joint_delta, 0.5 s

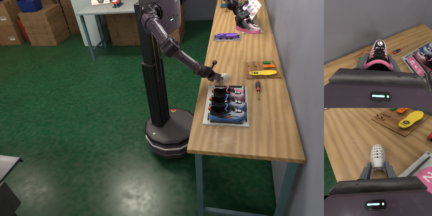R joints 65 33 -123 84 6 8 -117, 469 10 45, 22 76 -60, 96 -28 0, 39. L joints 96 78 -102 114 -36 -17 -77, 596 286 339, 74 -20 -64, -26 -97 0, 53. Torso joints 871. Base. Camera 1051 -1564 1061, -47 65 -60, 85 51 -12

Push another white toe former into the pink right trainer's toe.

R539532504563475481506497 L500501500501499500500488 B500500500
